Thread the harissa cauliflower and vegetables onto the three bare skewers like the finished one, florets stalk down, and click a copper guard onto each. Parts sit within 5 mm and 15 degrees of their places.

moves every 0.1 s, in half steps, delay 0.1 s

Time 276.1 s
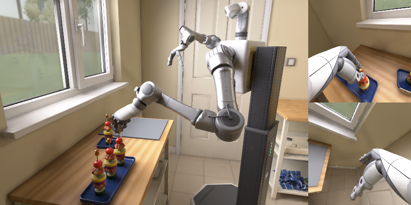C514 R540525643500600500427500569104t509490633i525612635m507613635r489613631e624484683 L458586462473591533578500563003t516464634i517436636m507452571r489455563e571568429

Li500499499
Lt500501500
Lt500501500i500498500
Lt499505500i499494500
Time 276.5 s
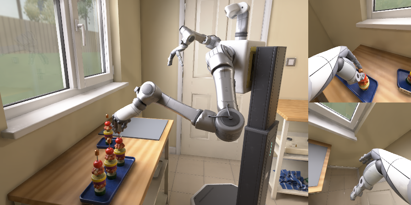C514 R541525643500600500427500569104t509490633i525612635m507613635r489613631e624484683 L458586462473591533578500563006t516465634i517435635m507452571r489455563e571568429

Lt498509500i499490500m500501503r500501504
Lt498512500i499488500m500501506r500501506
Lt499508500r500501506
Lt499503500m499500505r500501504
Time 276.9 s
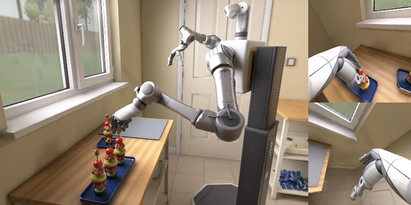C514 R541525643500600500427500569104t509490633i525612635m507613635r489613631e624484683 L458586462473591533578500563021t514476634i516424635m507453575r490456568e571568429

Lr500501503
L502492499m500500502
L502480499m500500502
L501468502496500502500
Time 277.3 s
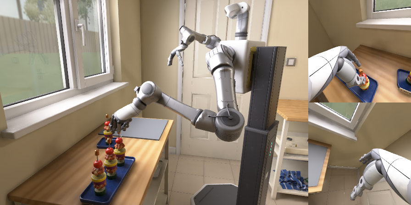C514 R541525643500600500427500569104t509490633i525612635m507613635r489613631e624484683 L458585461473591533578500563023t514477634i516421635m507453579r490457571e571568429

L500464504486502504500
L495468509476506506500
L491474509469508509500
L487480510466508511500
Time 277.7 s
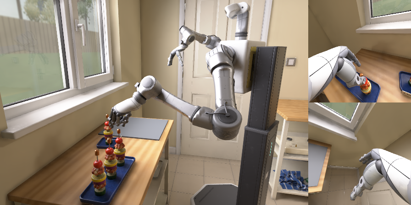C514 R541525643500600500427500569104t509490633i525612635m507613635r489613631e624484683 L457579462471593523579510561023t514477634i516421635m507454580r490457571e567565427

L483480512464508512500e469484494
L483480512463508510500
L485482511463510510500
L487486510466510511500
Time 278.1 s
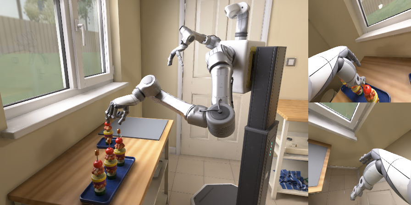C514 R540525643500600500428500569104t509490633i525612635m507613635r489613631e624484683 L453575463464593500581531551023t514477634i516421635m507453580r490457571e562562426

L489488509467508510500
L491490509473506508500
L494492507483504506500
L499494503491502504500
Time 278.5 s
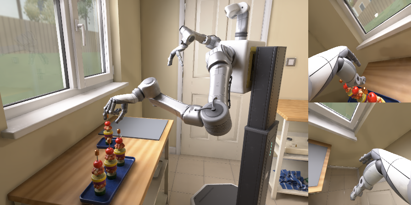C514 R541525643500600500427500569104t509490633i525612635m507613635r489613631e624484683 L450573465458589483581545538023t514477634i516421635m507453580r490457571e557560426

Le494492496
hold
hold
L503498501
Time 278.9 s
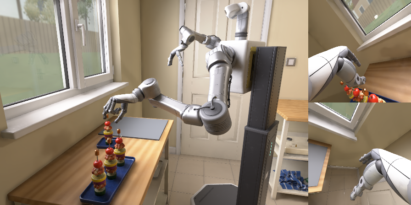C514 R541525643500600500427500569104t509490633i525612635m507613635r489613631e624484683 L450573465457588481580547536023t514477634i516421635m507453580r490457571e556559425

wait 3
Lt500498500i500496501m500500501
Lt503479500i500480499m499499515r500501507
Lt509450490i505448489m497468549r498491535
Lt514431475i509437476m496411548r494447557
Lt513438467i510452475m499390516r492399535
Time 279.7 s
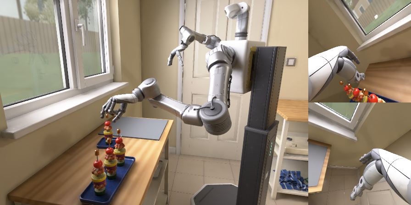C514 R541525643500600500427500569104t509490633i525612635m507613635r489613631e624484683 L450573465457588481580547537016t517457634i516398634m506451601r489458583e556559425

Lt508464475i508477483m501417485r494401501
Lt503486488i505491491m502466481
Lt501495495i503494493m501489490
Lm500493493r500491491
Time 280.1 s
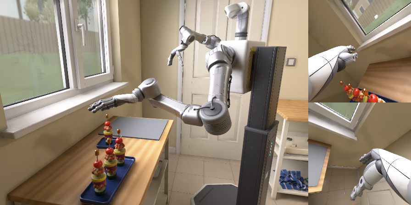C514 R540525643500600500427500569104t509490633i525612635m507613635r489613631e624484683 L450573465457588481580547537036t530398603i528350609m505341617r481352614e556559425

L502504499m500495494
L502514499
L502536499
L503560501
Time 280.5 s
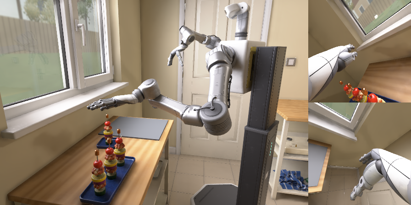C514 R541525643500600500427500569104t509490633i525612635m507613635r489613631e624484683 L449575465457588481580547537039t530395601i529346604m505335611r481344605e557560425

L503582501e522532519
L503596501i500500501e523536522
L504594500e521536523
L504578500
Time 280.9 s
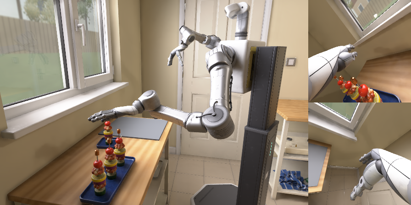C514 R540525643500600500427500569104t509490633i525612635m507613635r489613631e624484683 L449590465457588480580547536039t530395601i529345604m505334610r481343605e561566429

L502554499
L502536499
L504522498
L505518498
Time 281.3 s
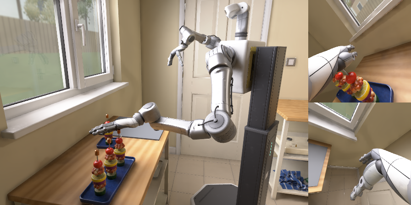C514 R541525643500600500427500569104t509490633i525612635m507613635r489613631e624484683 L449603465457588481580547536039t530395601i529346605m505334610r481343605e564572433

L505520498
L505526496
L502528495
hold
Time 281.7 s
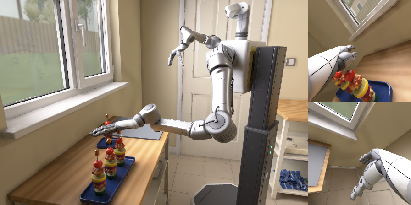C514 R541525643500600500428500569104t509490633i525612635m507613635r489613631e624484683 L450605465457588480581547536039t530395601i529346605m505334610r481343605e565572433

hold
hold
L500514496e505504502
L499496498
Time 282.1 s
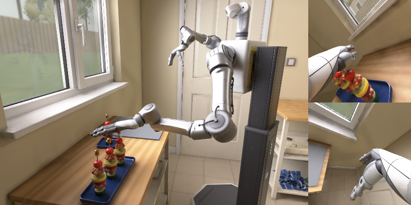C514 R541525643500600500427500569104t509490633i525612635m507613635r489613631e624484683 L450605465459589480581546536039t530395601i529346605m505334610r481343605e564572433

L497462497
L498430490e492474482
L493428455
L488450420
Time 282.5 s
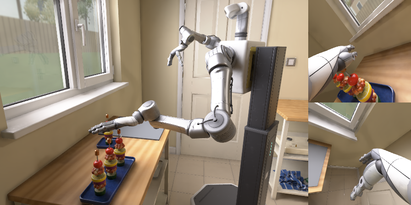C514 R540525643500600500427500569104t509490633i525612635m507613635r489613631e624484683 L449599464458589481581546537039t530395601i529346605m505334610r481343605e563569431

L481482394e517456464
L479506395
L483536424
L494554461
